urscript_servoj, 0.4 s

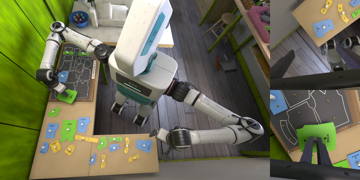R joints 76 95 -78 123 -90 87 31, 318 -427 81, 0 1 -100, 6 100 1, 12. L joints 142 70 -122 134 -66 93 -121, 300 279 200, 0 0 -100, 0 -100 0, 128. Torso joints 304. Base. Camera 426 100 958, -39 -12 -91, -46 88 9
servoj([1.3254, 1.6571, -1.3699, 2.1437, -1.5719, 1.5189, 0.5441]) # right
rq_move(231) # right
servoj([2.4853, 1.2281, -2.1213, 2.3345, -1.1461, 1.6151, -2.1083]) # left
rq_move(0) # left
set_torso([0.304])
set_base([0.000, 0.000, 0.0000])

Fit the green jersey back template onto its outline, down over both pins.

servoj([1.4187, 1.7541, -1.4703, 2.1687, -1.5785, 1.5135, 1.0460]) # right
rq_move(238) # right
set_base([0.000, 0.000, 0.0003])
